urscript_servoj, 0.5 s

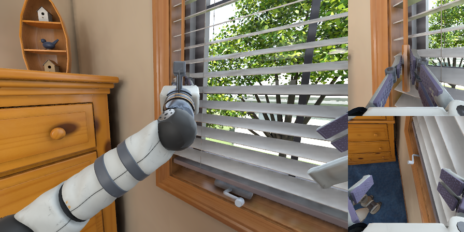R joints 156 73 106 123 116 93 23, 320 -233 1130, 60 32 -73, 58 -81 12, 120. L joints 103 -2 124 84 -21 62 63, 594 -77 1245, 91 -18 38, -19 -98 -1, 16. Torso joints 399. Camera 143 -9 1220, 98 -10 -17, -10 -100 0
servoj([2.7210, 1.2741, 1.8487, 2.1394, 2.0302, 1.6257, 0.4018]) # right
rq_move(0) # right
servoj([1.7912, -0.0374, 2.1612, 1.4735, -0.3643, 1.0810, 1.1020]) # left
rq_move(222) # left
set_torso([0.399])

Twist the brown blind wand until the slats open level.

servoj([2.7198, 1.2749, 1.8477, 2.1383, 2.0291, 1.6258, 0.3998]) # right
servoj([1.7675, 0.1603, 2.1945, 1.5394, -0.0842, 0.6677, 1.1184]) # left
rq_move(232) # left
